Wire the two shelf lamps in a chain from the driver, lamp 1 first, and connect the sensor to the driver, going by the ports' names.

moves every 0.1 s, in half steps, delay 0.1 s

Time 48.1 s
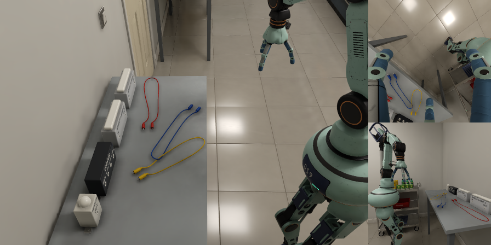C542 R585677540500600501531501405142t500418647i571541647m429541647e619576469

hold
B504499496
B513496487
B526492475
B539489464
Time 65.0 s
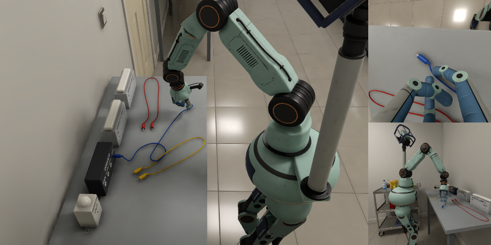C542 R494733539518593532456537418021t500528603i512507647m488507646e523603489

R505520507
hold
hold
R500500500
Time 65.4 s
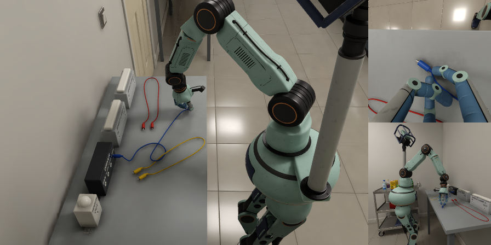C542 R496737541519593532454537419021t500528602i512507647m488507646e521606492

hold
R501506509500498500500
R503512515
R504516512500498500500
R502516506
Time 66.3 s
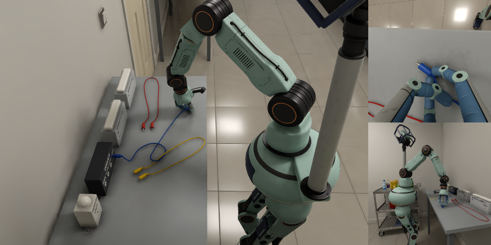C542 R496741544518593533455537419020t500528602i512506646m489506646e520609495

Ri500502501m500502501
Ri500503502m499503502
Ri491497498m509497498
Ri484493493m516493493
Rm515494494
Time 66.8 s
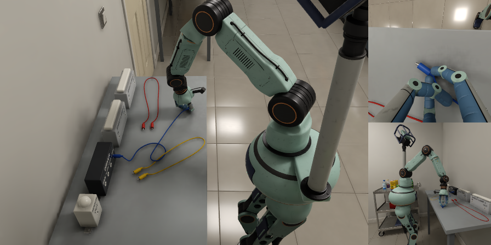C542 R496741544518593533455537419017t500528603i510504646m490505646e520609495

Ri487498495m512497495
Ri487501495m511499496
Rm510500496
hold
hold
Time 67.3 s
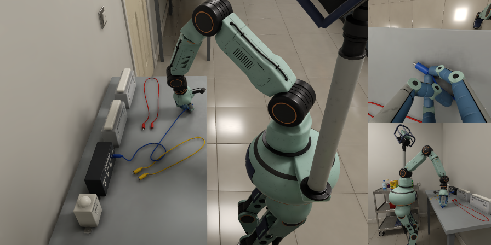C542 R497742544518593533455537419015t500528602i509501646m492502646e520609495

hold
hold
R500478500
R500452500
R500430500500506500500
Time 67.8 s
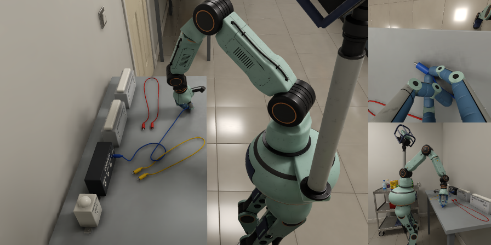C542 R496737544518593533455537419015t500528603i509502646m491503647e522606493

R502424499500514500500
R500432500500532500500
R497442502500552500500
R497450502500566500500
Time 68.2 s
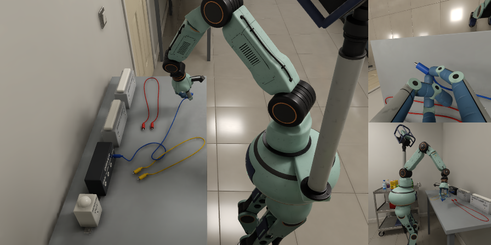C542 R497722544525593528437537432015t500528602i509502646m491503647e527599490

R498454504499572498500
R498458504499574498500
R495460503500576500500
R495462503500576500500
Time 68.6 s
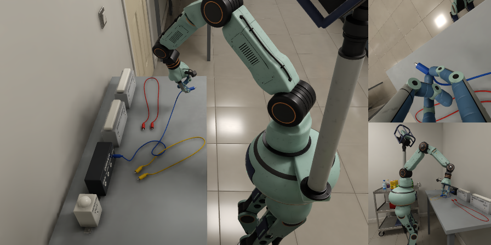C542 R496712544536593510410537476015t500528603i509502646m491503647e527601493

R493466505499576498500
R490468507499576498500
R486472507500574500500
R481476508500576500500
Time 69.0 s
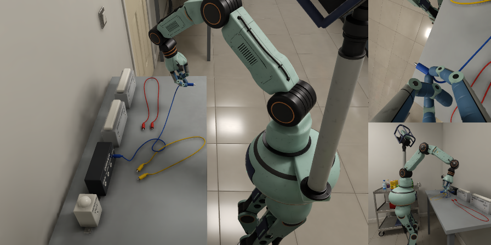C542 R495705544536593491410537522015t500528602i509502646m491503647e527604497

R478486510500574500500
R475494513500576500500
R474504511500576500500
R475510510500574500500
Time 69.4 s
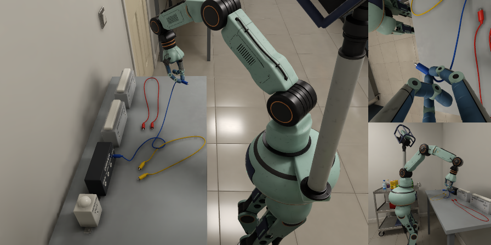C542 R489703546526593473436537567015t500528602i509502646m491503647e527609504

R474514508500576500500
R477516509501576502500
R478518508501576502500
R480518506500576500500
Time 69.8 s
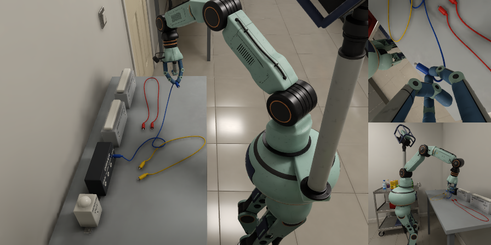C542 R483706548507593464483537591015t500528603i509502646m491503647e529612509

R478520508500574500500
R478520508501576502500
R479520505501576502500
R479522505500576500500
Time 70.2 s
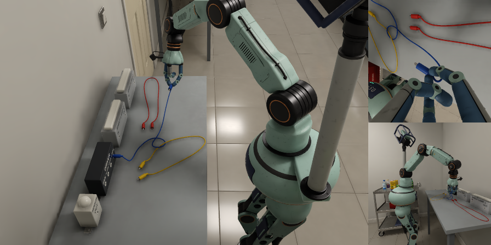C542 R477711549483593467542537583015t500528602i509502646m491503647e533610510

R476522504500576500500
R473522504500576500500
R471522503502574499500
R469524504502574499500
